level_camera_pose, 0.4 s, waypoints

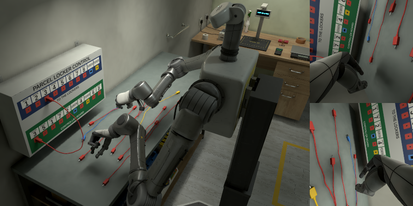R -140 884 1268, 2 82 58, -100 4 -2, 11, tips 15 32 135, 17 69 135, 7 47 80, -11 43 71. L -249 918 932, -41 80 -44, 72 -2 -69, 9, tips 16 -32 134, 17 -69 135, 6 -47 80, -11 -44 71. Base. Camera 1028, 2 56 83, 100 -3 0
R465721567502582558400504498011t500500500i500500500m500500500r500500500 L438729483459580456572498431009t500500500i500500500m500500500r500500500 B500500500

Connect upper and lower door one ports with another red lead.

R470732589515579560402502521010i501500499 L438738492468577445586500449010i499500500
